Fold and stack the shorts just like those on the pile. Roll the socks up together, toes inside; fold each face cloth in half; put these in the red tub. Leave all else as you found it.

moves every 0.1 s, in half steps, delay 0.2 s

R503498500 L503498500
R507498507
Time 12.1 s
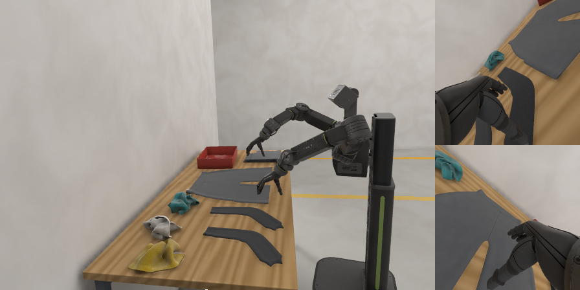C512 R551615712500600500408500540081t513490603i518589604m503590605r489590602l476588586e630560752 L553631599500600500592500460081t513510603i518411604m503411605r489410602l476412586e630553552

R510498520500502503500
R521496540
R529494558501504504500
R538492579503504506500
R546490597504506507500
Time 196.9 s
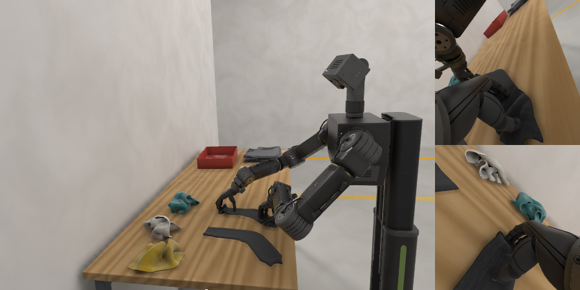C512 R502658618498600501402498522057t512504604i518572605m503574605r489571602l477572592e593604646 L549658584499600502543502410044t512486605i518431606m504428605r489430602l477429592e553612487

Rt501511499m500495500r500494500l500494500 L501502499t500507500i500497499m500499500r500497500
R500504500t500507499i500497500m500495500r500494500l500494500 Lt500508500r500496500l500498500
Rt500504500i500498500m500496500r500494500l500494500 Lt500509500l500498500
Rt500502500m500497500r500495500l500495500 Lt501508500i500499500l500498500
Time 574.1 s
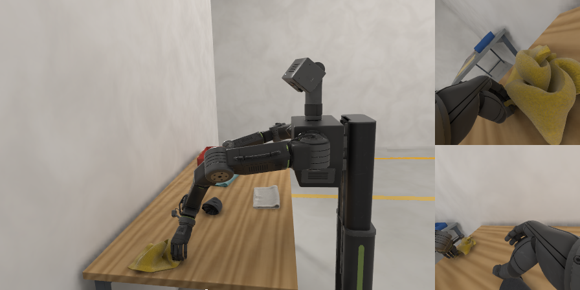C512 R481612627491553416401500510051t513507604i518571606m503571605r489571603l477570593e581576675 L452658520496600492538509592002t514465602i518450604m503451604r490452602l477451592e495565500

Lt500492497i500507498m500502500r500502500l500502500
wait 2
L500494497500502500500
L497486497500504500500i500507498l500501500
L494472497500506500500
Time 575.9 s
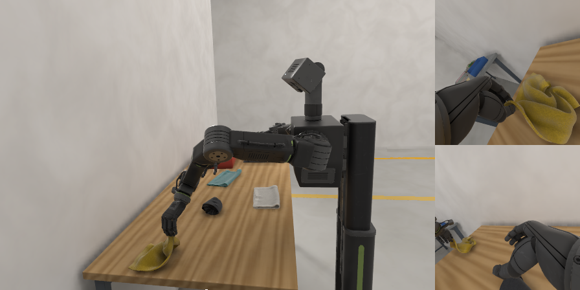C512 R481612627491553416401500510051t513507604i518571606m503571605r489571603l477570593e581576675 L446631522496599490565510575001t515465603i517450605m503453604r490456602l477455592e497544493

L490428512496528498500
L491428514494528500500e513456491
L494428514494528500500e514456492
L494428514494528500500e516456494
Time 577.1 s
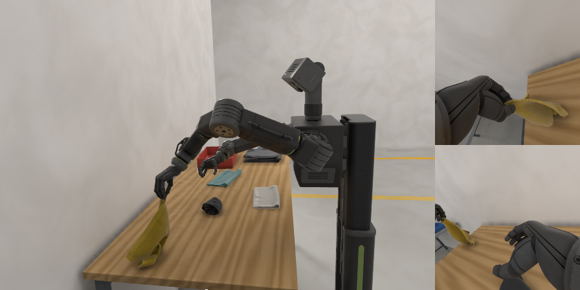C512 R481612627491553416401500510051t513507604i518571606m503571605r489571603l477570593e581576675 L443598530491598485592514538000t515464603i517450605m503453604r490456602l477455592e505524486

L508430523493528501500e520468495
L509430524493528501500e520468498
L510430526493528501500e521468499
L512432527493528501500
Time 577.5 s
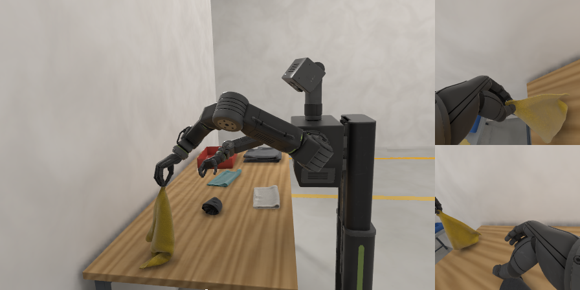C512 R481612627491553416401500510051t513507604i518571606m503571605r489571603l477570593e581576675 L443587533488598482596516522000t515464603i517450605m503453604r490457602l477455592e508519485

L513434526492528500500
L513434526492530500500
L514432527493530501500
L516434529491528502500
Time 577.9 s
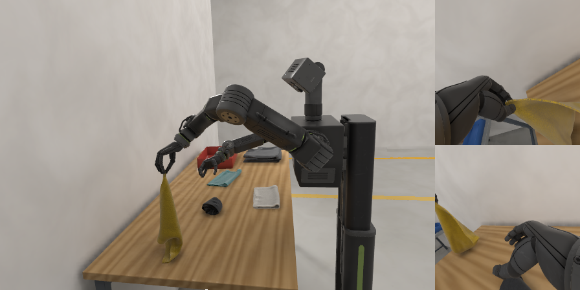C512 R481612627491553416401500510051t513507604i518571606m503571605r489571603l477570593e581576675 L445576538485597480598517507000t516464603i517449605m503453604r490457602l477455592e511515484

L519434529490528504500e518474505
L523436531490528504500e519474509
L524438532488528505500
L527440532488528505500
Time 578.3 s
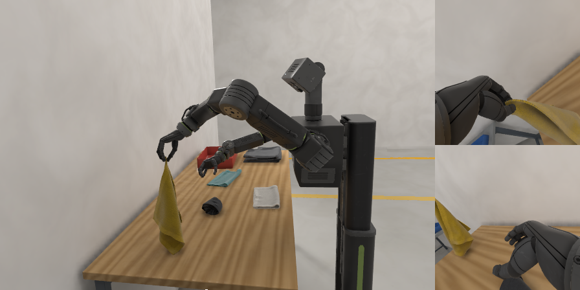C512 R481612627491553416401500510051t513507604i518571606m503571605r489571603l477570593e581576675 L447566543480595477598518490000t516464603i517449605m503453604r490457602l477455592e514511484

L528440531488526505500i500510497
L529446528490524504500
L526452525491522502500
L522464521494516503500t498491496
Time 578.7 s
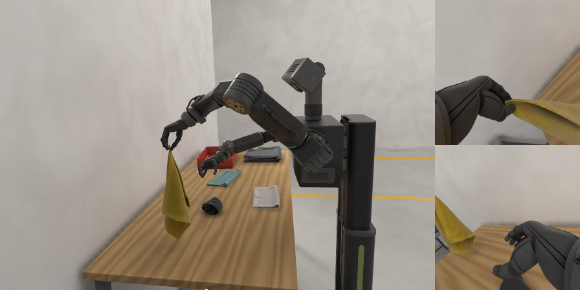C512 R481612627491553416401500510051t513507604i518571606m503571605r489571603l477570593e581576675 L451557548474593475595519475000t516464603i517449606m503453604r490457602l477455592e517507485

L518472516494512503500
hold
L508490503499504501500
hold
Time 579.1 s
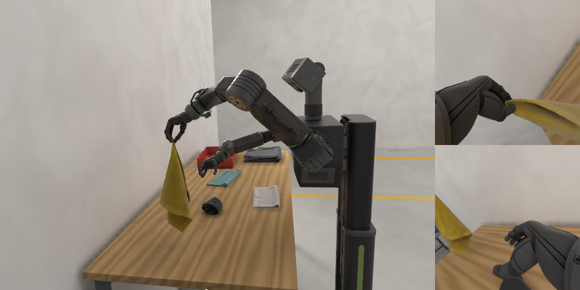C512 R481612627491553416401500510051t513507604i518571606m503571605r489571603l477570593e581576675 L453552551471592473592519467000t516464603i517450606m503453604r490457602l477455592e519506486

hold
L502498496
hold
hold
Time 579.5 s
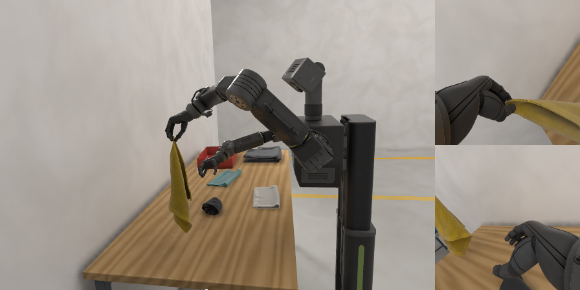C512 R481612627491553416401500510051t513507604i518571606m503571605r489571603l477570593e580576675 L454552552471592474592520466000t516464603i517450606m503453604r490457602l477455592e519506485

hold
hold
hold
hold
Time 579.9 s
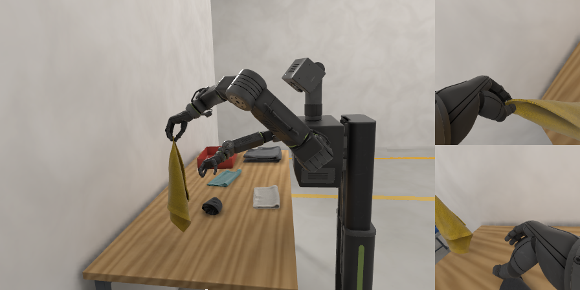C512 R481612627491553416401500510051t513507604i518571606m503571605r489571603l477570593e581576675 L454552551471592474592520467000t516464603i517450606m503453604r490457602l477455592e519506485

hold
hold
hold
hold
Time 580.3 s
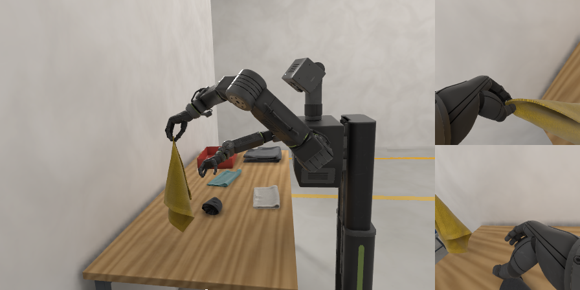C512 R481612627491553416401500510051t513507604i518571606m503571605r489571603l477570593e581576675 L454552551471592474592520467000t516464603i517450606m503453604r490457602l477455592e519506485

hold
hold
hold
hold
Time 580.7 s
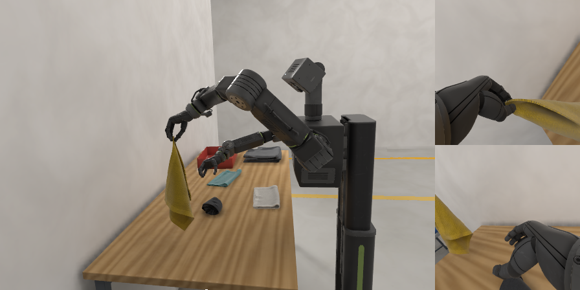C512 R481612627491553416401500510051t513507604i518571606m503571605r489571603l477570593e581576675 L454552551471592474592520467000t516464603i517450606m503453604r490457602l477455592e519506485

hold
hold
hold
hold
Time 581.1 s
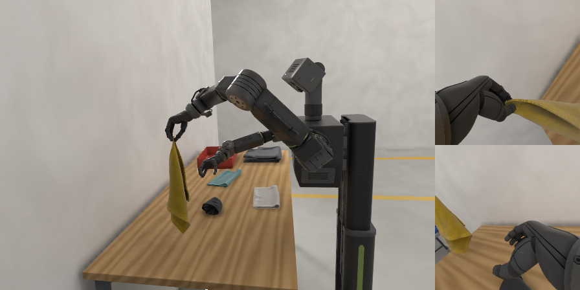C512 R481612627491553416401500510051t513507604i518571606m503571605r489571603l477570593e581576675 L454552551471592474592520467000t516464603i517450606m503453604r490457602l477455592e519506485

hold
hold
hold
hold
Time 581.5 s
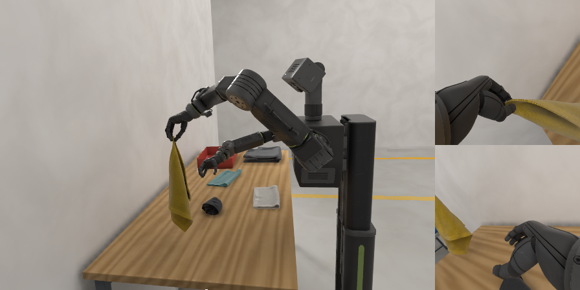C512 R481612627491553416401500510051t513507604i518571606m503571605r489571603l477570593e581576675 L454552551471592474592520467000t516464603i517450606m503453604r490457602l477455592e519506485

hold
hold
hold
hold
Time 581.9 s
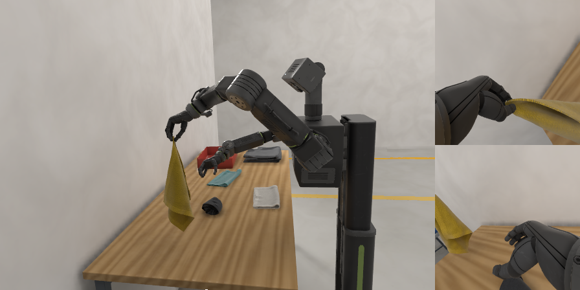C512 R481612627491553416401500510051t513507604i518571606m503571605r489571603l477570593e581576675 L454552551471592474592520467000t516464603i517450606m503453604r490457602l477455592e519506485

hold
hold
hold
hold
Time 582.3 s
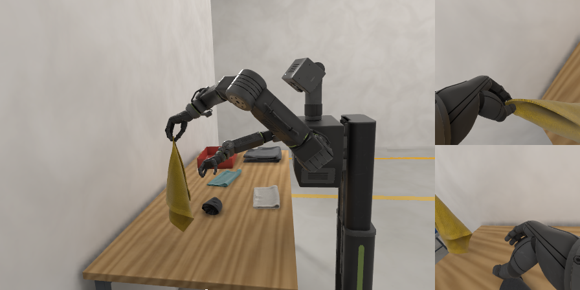C512 R481612627491553416401500510051t513507604i518571606m503571605r489571603l477570593e581576675 L454552551471592474592520467000t516464603i517450606m503453604r490457602l477455592e519506485

hold
hold
hold
hold
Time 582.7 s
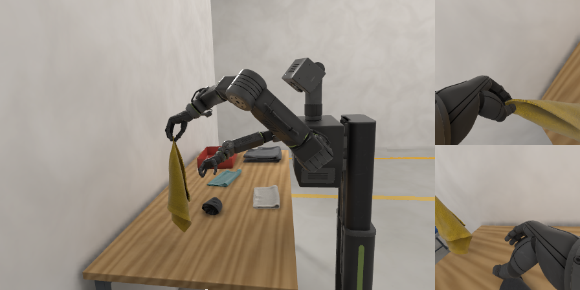C512 R481612627491553416401500510051t513507604i518571606m503571605r489571603l477570593e581576675 L454552551471592474592520467000t516464603i517450606m503453604r490457602l477455592e519506485

hold
hold
hold
hold
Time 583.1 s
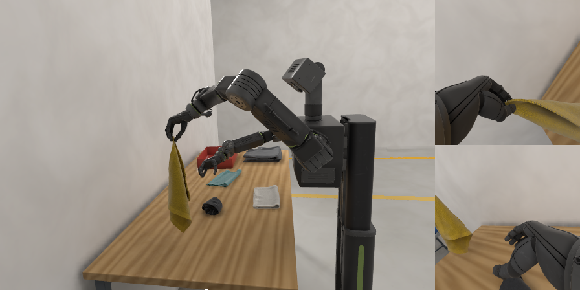C512 R481612627491553416401500510051t513507604i518571606m503571605r489571603l477570593e581576675 L454552551471592474592520467000t516464603i517450606m503453604r490457602l477455592e519506485

hold
hold
hold
hold
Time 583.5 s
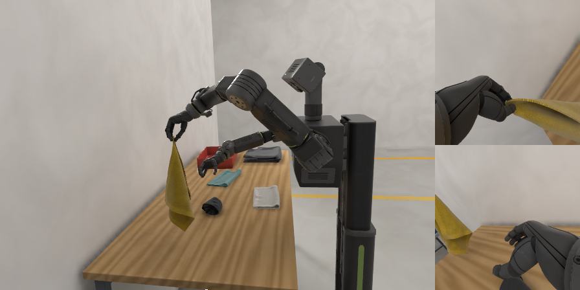C512 R481612627491553416401500510051t513507604i518571606m503571605r489571603l477570593e581576675 L454552551471592474592520467000t516464603i517450606m503453604r490457602l477455592e519506485

hold
hold
hold
hold
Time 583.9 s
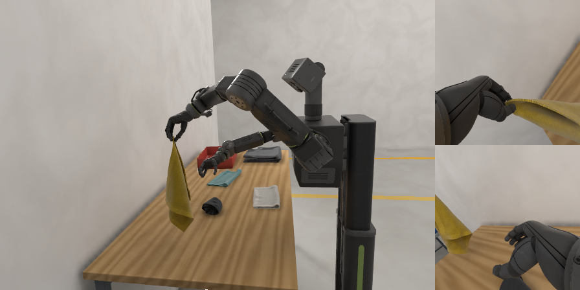C512 R481612627491553416401500510051t513507604i518571606m503571605r489571603l477570593e581576675 L454552551471592474592520467000t516464603i517450606m503453604r490457602l477455592e519506485

hold
hold
hold
hold
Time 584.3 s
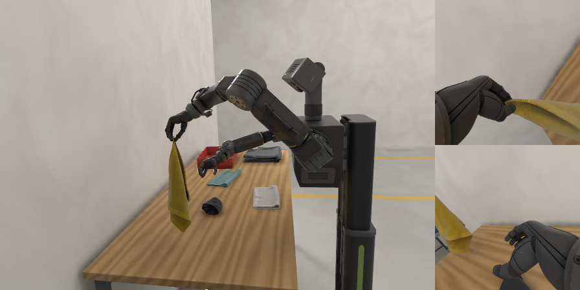C512 R481612627491553416401500510051t513507604i518571606m503571605r489571603l477570593e581576675 L454552551471592474592520467000t516464603i517450606m503453604r490457602l477455592e519506485

hold
hold
hold
hold
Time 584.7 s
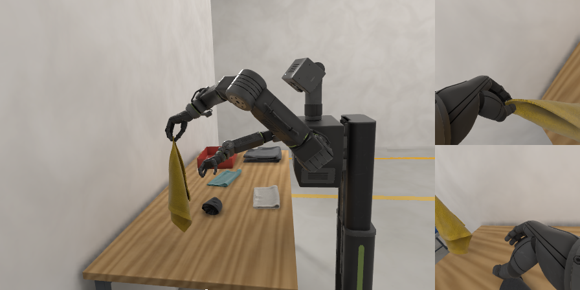C512 R481612627491553416401500510051t513507604i518571606m503571605r489571603l477570593e581576675 L454552551471592474592520467000t516464603i517450606m503453604r490457602l477455592e519506485

hold
hold
hold
hold
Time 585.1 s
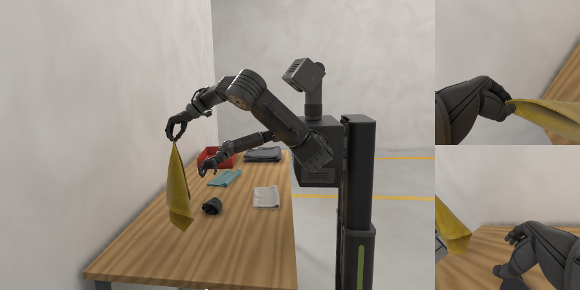C512 R481612627491553416401500510051t513507604i518571606m503571605r489571603l477570593e581576675 L454552551471592474592520467000t516464603i517450606m503453604r490457602l477455592e519506485

hold
hold
hold
hold
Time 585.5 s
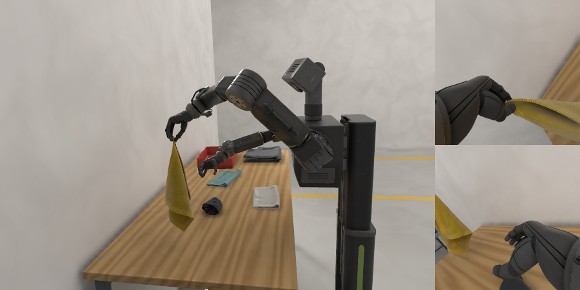C512 R481612627491553416401500510051t513507604i518571606m503571605r489571603l477570593e581576675 L454552551471592474592520467000t516464603i517450606m503453604r490457602l477455592e519506485

hold
hold
hold
hold
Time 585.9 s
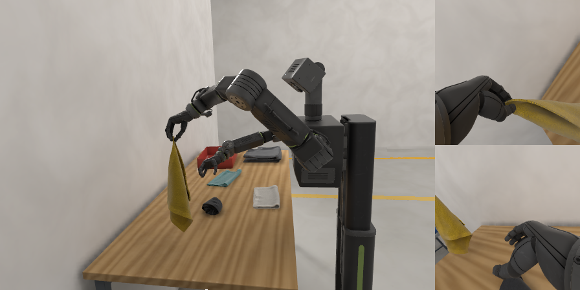C512 R481612627491553416401500510051t513507604i518571606m503571605r489571603l477570593e581576675 L454552551471592474592520467000t516464603i517450606m503453604r490457602l477455592e519506485

hold
hold
hold
hold
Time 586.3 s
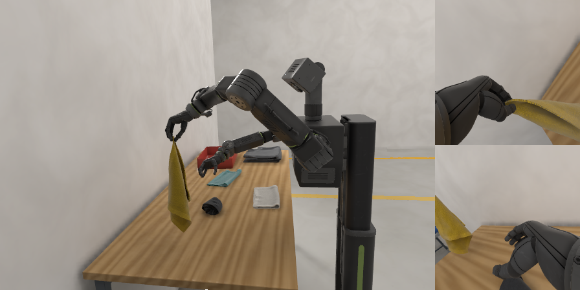C512 R481612627491553416401500510051t513507604i518571606m503571605r489571603l477570593e581576675 L454552551471592474592520467000t516464603i517450606m503453604r490457602l477455592e519506485

hold
hold
hold
hold
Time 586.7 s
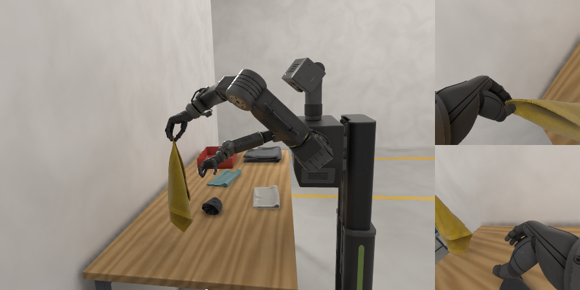C512 R481612627491553416401500510051t513507604i518571606m503571605r489571603l477570593e581576675 L454552551471592474592520467000t516464603i517450606m503453604r490457602l477455592e519506485

hold
hold
hold
hold
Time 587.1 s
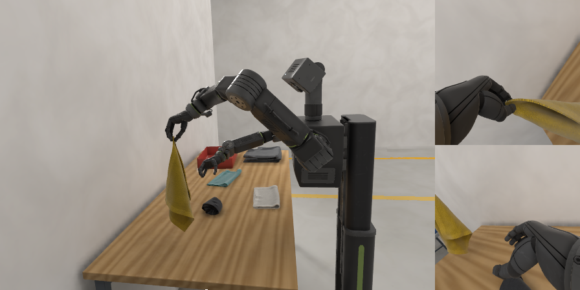C512 R481612627491553416401500510051t513507604i518571606m503571605r489571603l477570593e581576675 L454552551471592474592520467000t516464603i517450606m503453604r490457602l477455592e519506485

hold
hold
hold
hold
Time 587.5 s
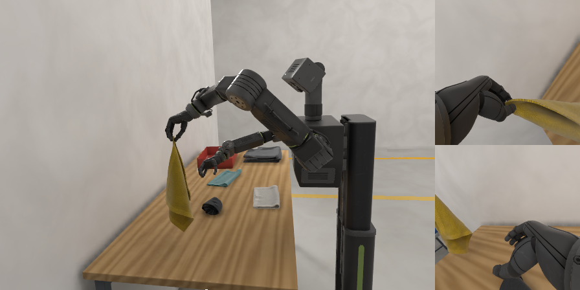C512 R481612627491553416401500510051t513507604i518571606m503571605r489571603l477570593e581576675 L454552551471592474592520467000t516464603i517450606m503453604r490457602l477455592e519506485

hold
hold
hold
hold
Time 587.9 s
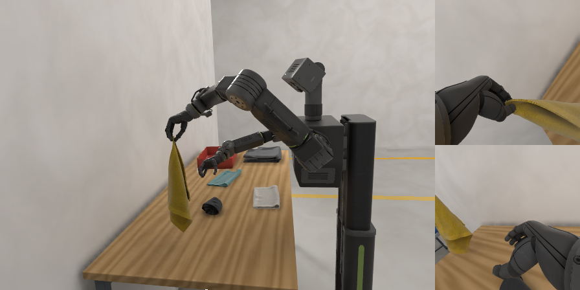C512 R481612627491553416401500510051t513507604i518571606m503571605r489571603l477570593e581576675 L454552551471592474592520467000t516464603i517450606m503453604r490457602l477455592e519506485

hold
R500494492499502501500t500501500m500499500
R499486484496504501500m501500500r500499500l500503499 L503498497500496500500
R498478472494508503500t500506500i500498500m500499500l500502499 L503498497501492501500
R496472460493510501500t500501500m500498500r500498500 L503498497501490501500
R492464450491514502500t500505500l499501499 L501498499503486500500
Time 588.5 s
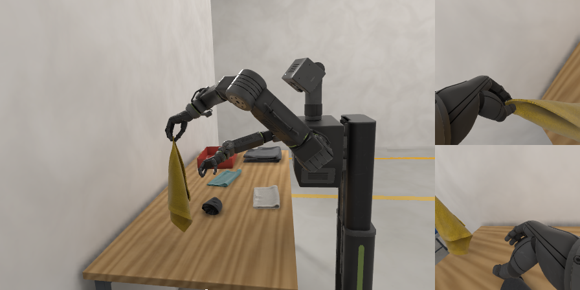C512 R481611626490552415401500511050t513508604i518571606m504571605r489571603l478570593e581575675 L454552551471592473592520467000t516464603i517450606m503453604r490457602l477455592e519506486

R490456442489514502500t500499500l499503499 L503498497504484502500e503492521
R488452437487516504500l499502499 L502498496504482502500
R487452436487516504500t500499500i500499500m500499500r500499500l499501499 L503496497503482503500
R491456443487516504500l499501499 L503498497501484501500
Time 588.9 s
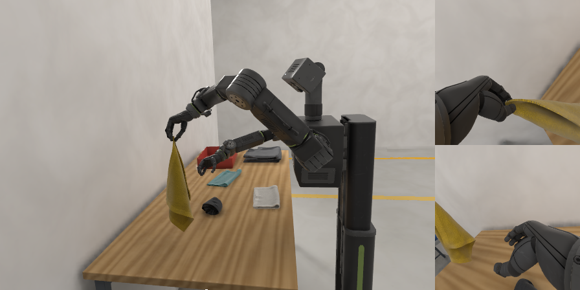C512 R479606619484548414402500518045t513511604i518569606m503569605r489570603l478569593e579573675 L454552552473592473595520475000t516464603i517450606m503453604r490457602l477455592e519504488

R492462450490514504500l499502498 L503498497501486501500
R495468456490510504500 L501498499501490501500e503494519
R495468456490508504500m500499500l500501499 L500498497501490501500
R491464449489510502500t500501500i500499500r500499499l500501499 L502498496504488502500
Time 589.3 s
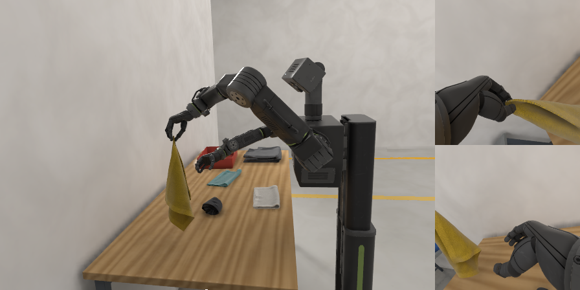C512 R477600610476542413404499527045t513511604i518568606m503568605r489569603l477568593e575567676 L454551552474592471596522483000t516464603i517450606m503453604r490457602l477455592e520504491

R487460444487516504500l500499500 L503498497504484502500e505494523
R483454440487518504500t500506500i500497500m500498500r500499500 L503498497504482502500
R480452440486520505500t500501500i500499500m500499500r500499500l500499500e464568473 L501498499501482501500e509490530
R478450438487522507500t500505500i500497500m500498500e457562469 L501498499501484501500
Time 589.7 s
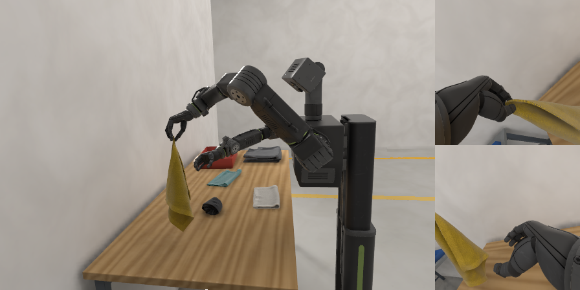C512 R475594602471537412405500531044t513511604i518568606m503568605r489568602l477569592e573576673 L454551551476593471597522490000t516464603i517450606m503453604r490457602l477455592e521502494

R478450438487522507500t500499500i500499500r500498500l500499500 L500498497501486501500
R479450435488524508500l500499500 L502498496503488503500
R479452435490524507500t500499500i500499500m500499500r500498500l500498500 L502498496503488503500
R477452434490522507500m500499500 L503498497504488502500
